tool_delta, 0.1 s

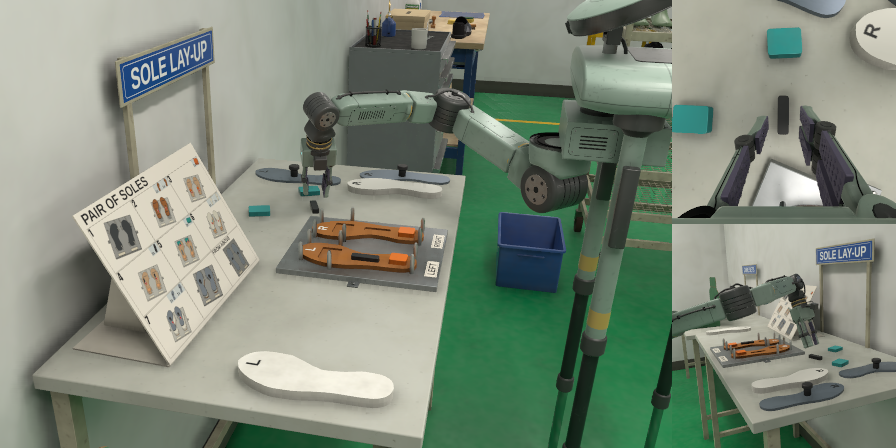R -44 643 1696, -6 92 38, 99 0 16, 38. Base. Camera 712, 1 40 92, 100 -1 0

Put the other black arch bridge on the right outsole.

R502499501500501500500 B500500500
